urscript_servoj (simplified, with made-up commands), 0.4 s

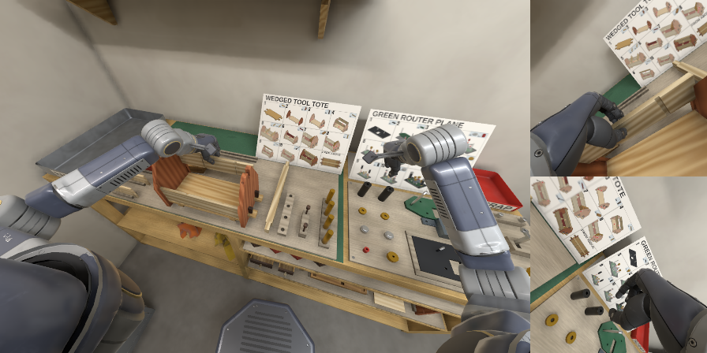R joints 50 61 -57 101 27 -93 13, 558 -323 212, 8 -34 -94, 100 4 7, 11, tips 15 29 124, 15 66 125, 7 43 74, -10 40 66, -21 39 59. L joints 66 78 -84 102 57 -58 31, 554 271 175, 14 -1 -99, -98 14 -14, 5, tips 15 -37 124, 24 -57 125, 7 -57 125, -10 -43 56, -22 -42 51. Torso joints 624. Base. Head 9 49. Camera 111 12 623, 65 10 -75, 15 -99 0
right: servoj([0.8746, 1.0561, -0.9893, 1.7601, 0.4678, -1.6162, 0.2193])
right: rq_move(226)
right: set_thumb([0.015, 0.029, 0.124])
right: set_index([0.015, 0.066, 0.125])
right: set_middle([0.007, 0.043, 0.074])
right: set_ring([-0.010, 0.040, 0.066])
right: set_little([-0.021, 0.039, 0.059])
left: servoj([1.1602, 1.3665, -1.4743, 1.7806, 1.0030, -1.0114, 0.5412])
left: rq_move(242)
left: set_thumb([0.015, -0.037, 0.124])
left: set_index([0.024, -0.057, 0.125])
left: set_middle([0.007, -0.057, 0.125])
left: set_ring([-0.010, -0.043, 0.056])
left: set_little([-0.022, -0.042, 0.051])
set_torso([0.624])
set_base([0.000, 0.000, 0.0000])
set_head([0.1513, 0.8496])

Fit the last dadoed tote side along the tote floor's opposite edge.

right: servoj([0.8757, 1.0535, -0.9911, 1.7608, 0.4660, -1.6142, 0.2194])
right: rq_move(225)
right: set_thumb([0.015, 0.028, 0.124])
right: set_index([0.014, 0.066, 0.125])
left: servoj([1.1657, 1.2722, -1.5701, 1.7411, 0.9053, -0.9342, 0.5419])
left: rq_move(255)
left: set_thumb([0.016, -0.055, 0.117])
left: set_index([0.022, -0.048, 0.122])
left: set_middle([0.006, -0.049, 0.121])
left: set_little([-0.021, -0.042, 0.051])
set_torso([0.625])
set_base([0.000, 0.000, -0.0002])
